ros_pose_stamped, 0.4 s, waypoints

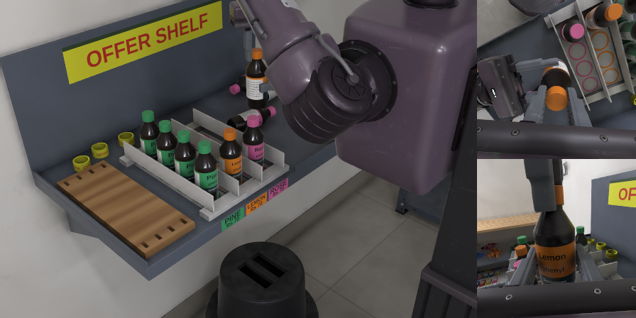R 473 -64 184, 26 97 0, 97 -26 0, 48. L 473 -61 256, 0 0 -100, 50 87 0, 26. Base. Camera -314 784 743, 59 -58 -56, -71 -70 -2
right_pose: {position: {x: 0.4728, y: -0.0642, z: 0.1843}, orientation: {x: -0.563, y: -0.429, z: -0.559, w: 0.431}}
right_gripper: {position: 0.0485}
left_pose: {position: {x: 0.4734, y: -0.0611, z: 0.2565}, orientation: {x: -0.259, y: -0.966, z: -0.001, w: 0.002}}
left_gripper: {position: 0.0265}
base: {forward: 0.0000, left: 0.0000, turn_left: 0.000}

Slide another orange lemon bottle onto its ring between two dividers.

right_pose: {position: {x: 0.4727, y: -0.0642, z: 0.1843}, orientation: {x: -0.563, y: -0.430, z: -0.560, w: 0.430}}
right_gripper: {position: 0.0657}
left_pose: {position: {x: 0.4732, y: -0.0610, z: 0.2558}, orientation: {x: -0.259, y: -0.966, z: -0.001, w: 0.001}}
left_gripper: {position: 0.0165}
base: {forward: 0.0001, left: -0.0002, turn_left: 0.000}
